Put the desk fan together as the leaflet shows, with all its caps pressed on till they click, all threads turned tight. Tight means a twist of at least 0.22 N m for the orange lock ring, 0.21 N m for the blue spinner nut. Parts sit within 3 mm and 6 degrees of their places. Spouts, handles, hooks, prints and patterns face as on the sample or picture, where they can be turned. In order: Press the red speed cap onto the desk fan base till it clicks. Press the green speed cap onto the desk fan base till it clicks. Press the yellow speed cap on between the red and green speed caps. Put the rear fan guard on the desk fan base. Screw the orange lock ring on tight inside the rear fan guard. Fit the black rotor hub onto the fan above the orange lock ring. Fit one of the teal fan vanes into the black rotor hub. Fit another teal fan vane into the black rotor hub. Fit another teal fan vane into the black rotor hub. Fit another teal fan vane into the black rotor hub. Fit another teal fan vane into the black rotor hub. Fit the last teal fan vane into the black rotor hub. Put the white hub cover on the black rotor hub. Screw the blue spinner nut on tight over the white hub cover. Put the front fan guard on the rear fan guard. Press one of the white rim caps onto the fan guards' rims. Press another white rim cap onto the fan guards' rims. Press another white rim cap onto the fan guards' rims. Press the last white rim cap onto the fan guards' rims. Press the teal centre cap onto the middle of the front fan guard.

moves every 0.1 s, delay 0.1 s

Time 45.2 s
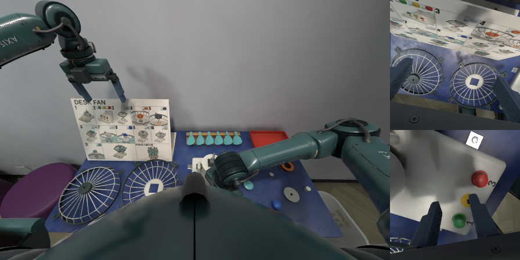C548 R524626285500600500557500418038e598561296 L422566344500600500600500500110e384526282 E500548

R555508533500490500500
R554510535500490500500
R552512537500489500500
R552514538500489500500
R551514538500490499500
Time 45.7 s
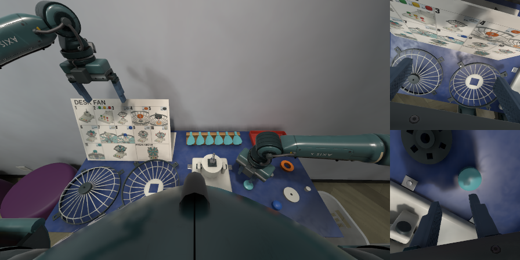C548 R554630305499600500572500431038e621550278 L422566344500600500600500500110e383526282 E500548

R549513538500490499500
R544512536501490500500e503496496
R539511531501492500500e500496501
R529508523500494500500e499499502
R518506515500496500500
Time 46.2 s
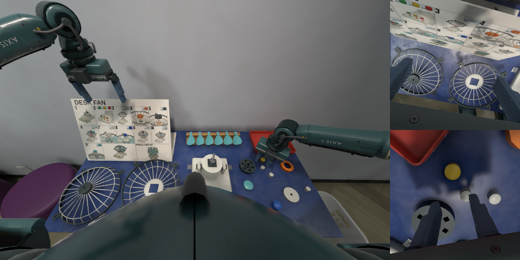C548 R580637324500600500583500444038e624548274 L422566344500600500600500500110e383526282 E500548

R508503507
R502501501501499499500
R500500500
R500500500500500500500
R500500500
